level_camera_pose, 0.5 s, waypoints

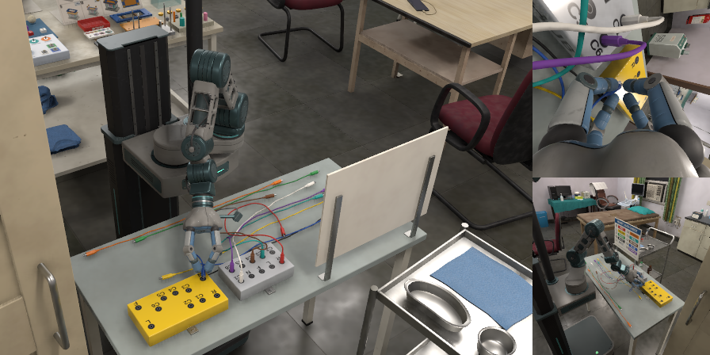R -112 1224 1232, 6 64 -77, -66 -55 -51, 18, tips 0 -20 157, 17 0 156, 0 17 156, -19 0 157. Base. Camera 1289, 3 60 80, 100 -5 0
R472806558506564423434445449018t500500500i500500500m500500500r500500500 B500500500

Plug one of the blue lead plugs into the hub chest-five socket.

R472808559506564423434445449024i504500501m500503501r497500501
